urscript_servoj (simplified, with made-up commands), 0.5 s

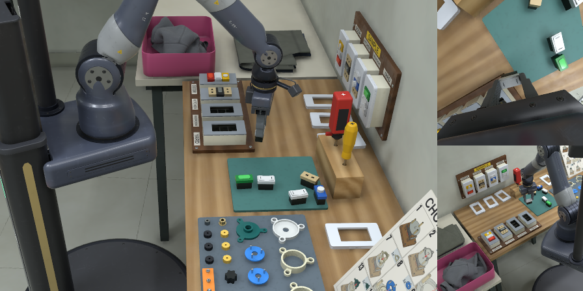R joints 24 38 99 0 43 15, 429 -166 103, -1 0 -100, -62 -78 1, 43. Torso joints 532. Base. Camera -271 -1237 943, 38 72 -58, 89 -46 2
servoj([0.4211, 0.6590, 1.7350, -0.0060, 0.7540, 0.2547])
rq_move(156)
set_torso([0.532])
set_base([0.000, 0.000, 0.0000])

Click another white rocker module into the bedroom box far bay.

servoj([0.0478, 0.6130, 1.8245, 0.0008, 0.7118, 0.4312])
rq_move(179)
set_base([0.000, 0.000, -0.0001])
